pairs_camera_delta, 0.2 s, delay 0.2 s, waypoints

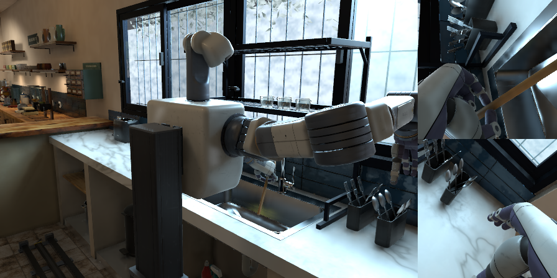R 517 98 881, 0 98 21, 74 -14 66, 96, tips 15 -12 123, 21 106 124, 4 106 125, -13 107 122, -28 104 102. L 260 184 1439, 28 66 70, -89 -9 45, 2, tips 20 -32 107, 19 -53 108, 7 -45 63, -10 -43 56, -22 -42 51. Base. Camera 630, 0 -98 -21

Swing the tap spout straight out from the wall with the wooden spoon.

R: position x=+0 y=+0 z=+0 | L: position x=-4 y=+2 z=-8 rotation rx=-0.1 ry=+0.0 rz=+0.1 grip=-2 thumb thumb_x=-1 thumb_y=-2 thumb_z=-2 index index_x=+1 index_y=+8 index_z=-5 middle middle_x=+0 middle_y=+0 middle_z=+0 ring ring_x=+0 ring_y=+1 ring_z=+0 little little_x=+1 little_y=+1 little_z=+1 | base forward=+0 left=+0 turn_left=+0.0
